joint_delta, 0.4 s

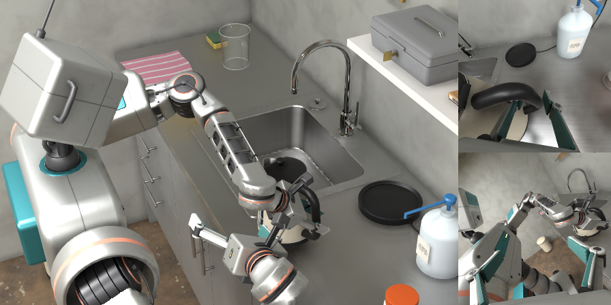R joints 24 48 28 129 -78 109 -29, 312 -265 384, 2 97 -24, 89 -12 -43, 144. L joints 104 -9 -109 84 -149 100 52, 625 -80 135, 70 14 -70, -14 -93 -33, 42. Torso joints 338. Camera -64 -1321 1354, 28 77 -58, 92 -38 -5

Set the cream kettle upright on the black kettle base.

R497499504502500501500500 L512487520479499549433490
